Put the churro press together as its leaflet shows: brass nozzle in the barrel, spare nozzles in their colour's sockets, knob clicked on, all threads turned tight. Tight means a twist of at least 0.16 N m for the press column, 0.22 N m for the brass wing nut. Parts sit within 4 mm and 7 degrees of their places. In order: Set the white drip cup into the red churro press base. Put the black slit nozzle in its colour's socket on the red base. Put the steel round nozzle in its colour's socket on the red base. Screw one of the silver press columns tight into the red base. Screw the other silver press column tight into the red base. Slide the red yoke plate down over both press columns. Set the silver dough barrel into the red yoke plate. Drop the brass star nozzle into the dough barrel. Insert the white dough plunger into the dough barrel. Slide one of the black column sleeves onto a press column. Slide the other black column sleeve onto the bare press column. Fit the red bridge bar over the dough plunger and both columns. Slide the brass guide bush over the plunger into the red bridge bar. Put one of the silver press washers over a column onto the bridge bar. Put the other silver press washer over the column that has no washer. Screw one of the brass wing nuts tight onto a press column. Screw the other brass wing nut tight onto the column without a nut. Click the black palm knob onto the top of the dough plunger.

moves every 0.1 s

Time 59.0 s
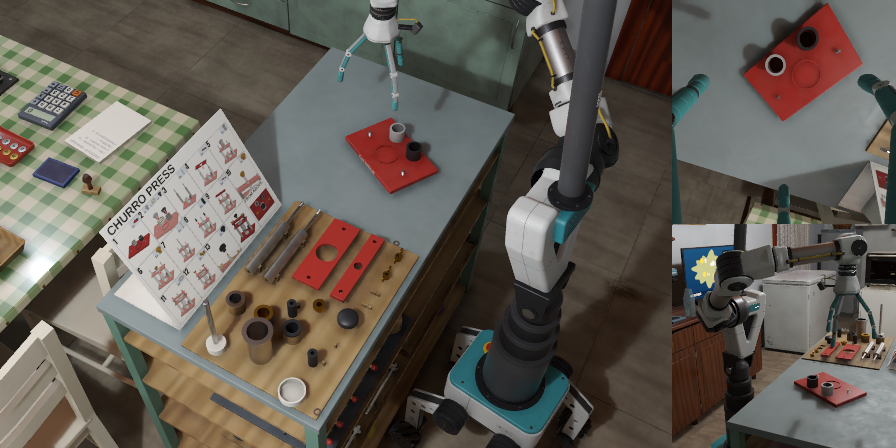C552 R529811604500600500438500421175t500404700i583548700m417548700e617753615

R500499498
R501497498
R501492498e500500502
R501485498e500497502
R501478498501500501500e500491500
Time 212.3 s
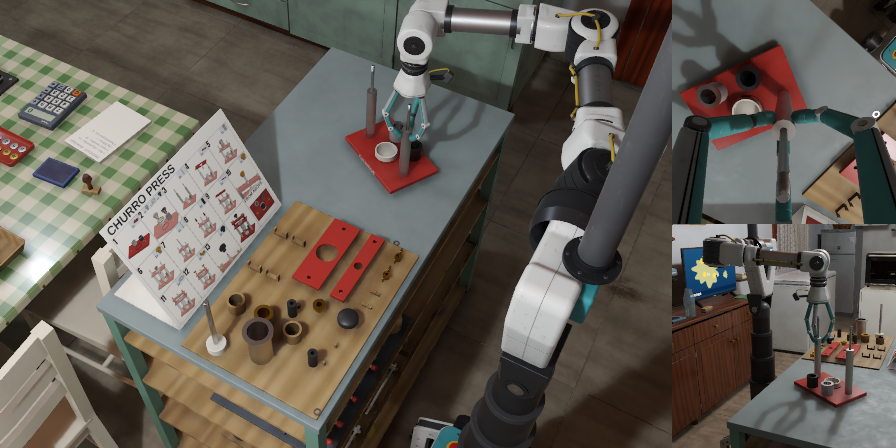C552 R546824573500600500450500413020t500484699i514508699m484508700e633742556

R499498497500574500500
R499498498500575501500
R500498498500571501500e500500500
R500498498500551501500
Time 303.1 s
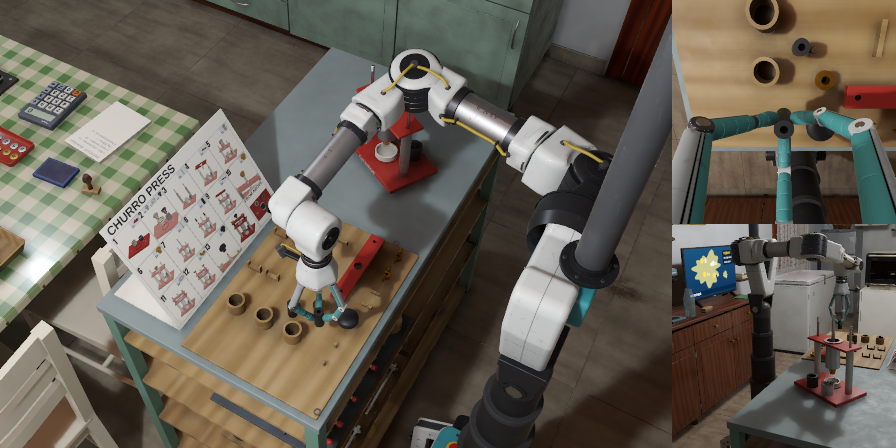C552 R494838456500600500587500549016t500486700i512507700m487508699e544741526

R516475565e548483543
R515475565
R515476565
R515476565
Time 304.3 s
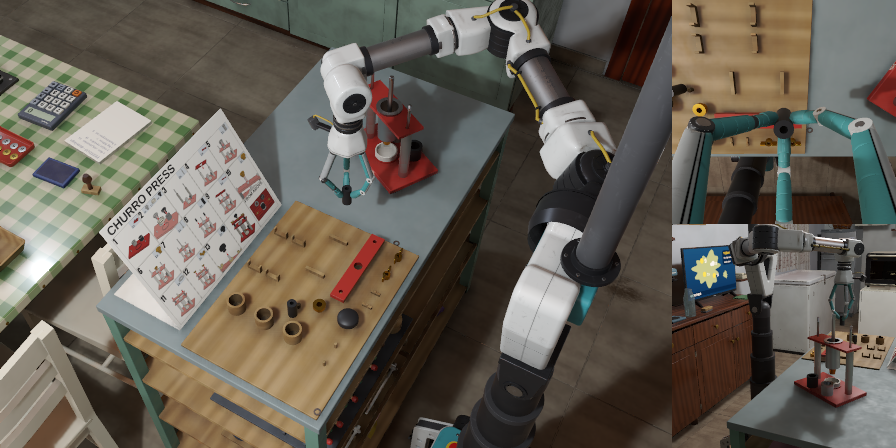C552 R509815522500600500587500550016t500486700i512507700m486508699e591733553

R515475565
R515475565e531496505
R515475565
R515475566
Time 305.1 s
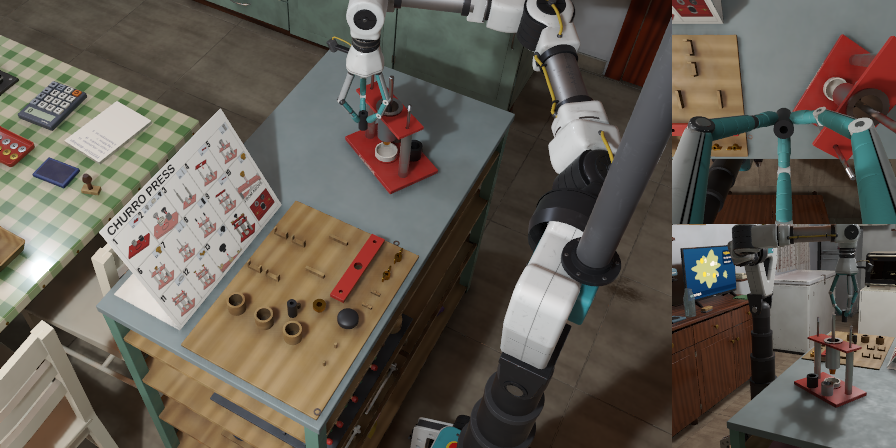C552 R519800565500600500587501550016t500486700i512507700m486508699e608731556

R516475565
R515475565e496493498
R515475564
R515476562
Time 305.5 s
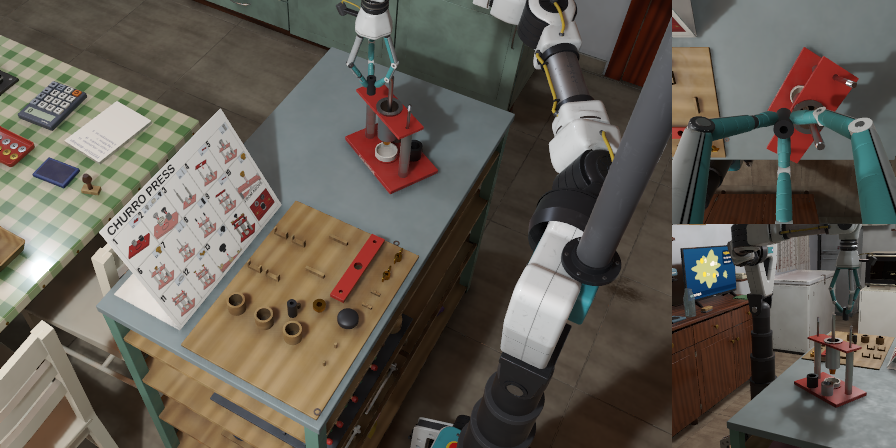C552 R524792587500600499587501550016t500486700i512507700m486508699e607730555

R514479559
R511491547
R508503533t500509497i489492496m509494497
R505508517t500510496i488491495m510493497
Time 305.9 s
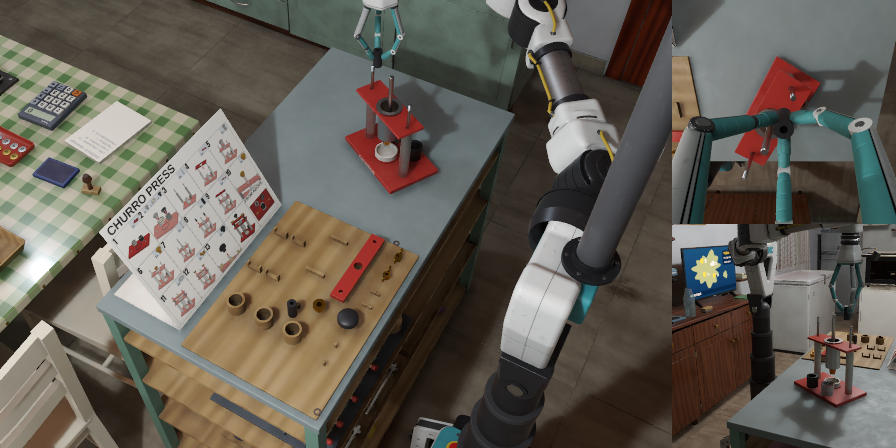C552 R528789604500600499587501550016t500486699i512507700m486508699e602729555

hold
R501501500502500501500
R501499498
Rm511493496
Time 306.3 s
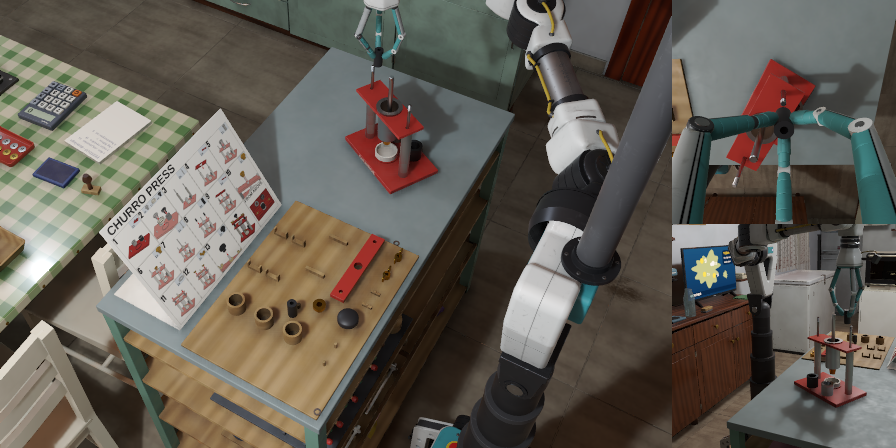C552 R528791607499600501587500550016t500486699i512507700m486508699e602729555

Rt500510497m511492496
Ri487491495
hold
hold
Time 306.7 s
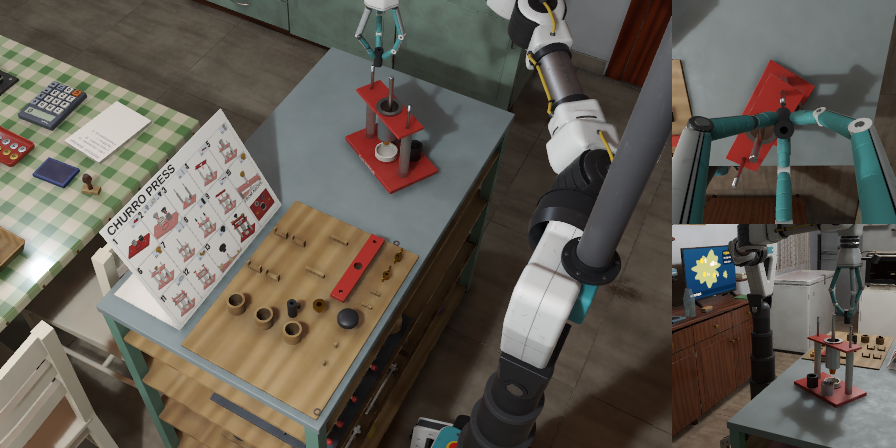C552 R528791607499600501587500550016t500486699i512507700m486508699e602729555

R501498497
hold
hold
R501498497
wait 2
R495498500
R491499503
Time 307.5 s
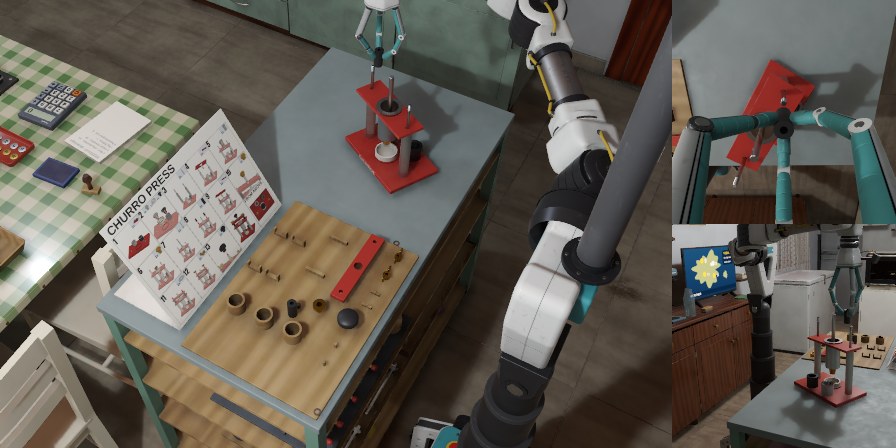C552 R528790607499600501587500550016t500486699i512507700m486508699e602729555

R490500503
R493501502i488490494m512492495
R497501500500500500500
hold
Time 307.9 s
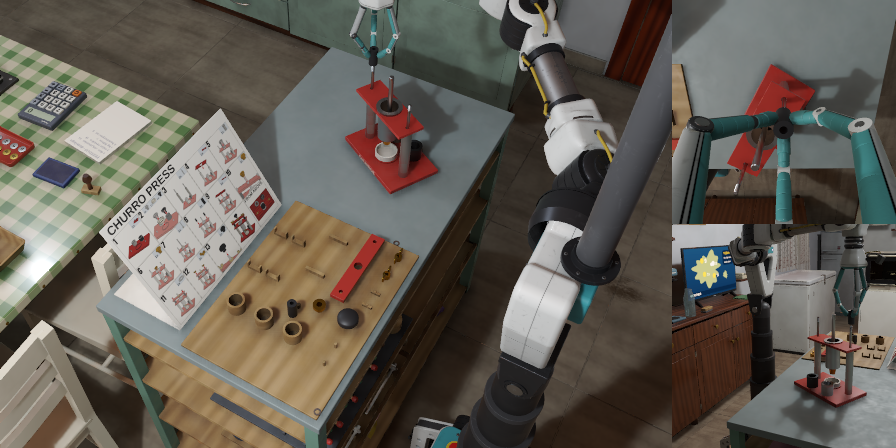C552 R525791608499600501587500550016t500486699i512507699m487508699e598730554

hold
hold
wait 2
R501499498
R501501498
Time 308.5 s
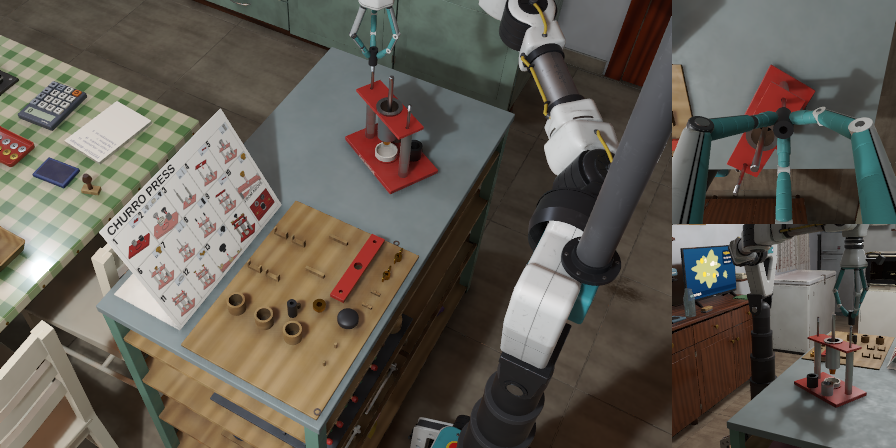C552 R525791608499600501587500550016t500486699i512507699m487508699e598730554

R501502498
R501503498
R501504498
R501504498
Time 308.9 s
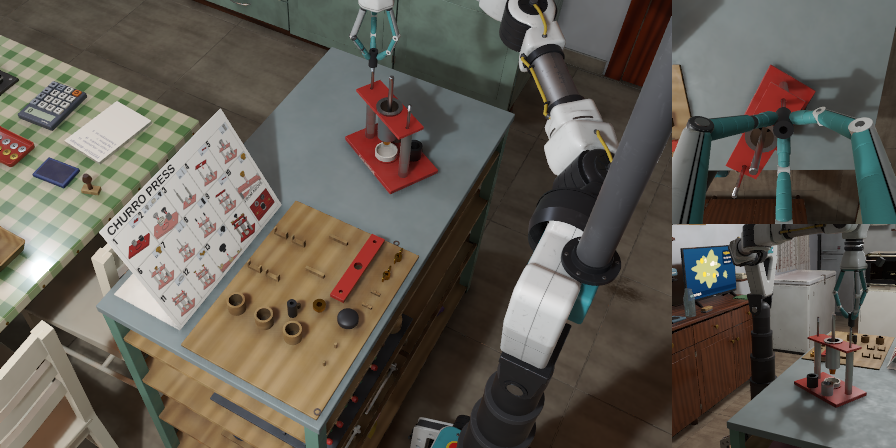C552 R525793608499600501587500549016t500486699i512507699m487508699e598730554

hold
hold
hold
hold
R501507497
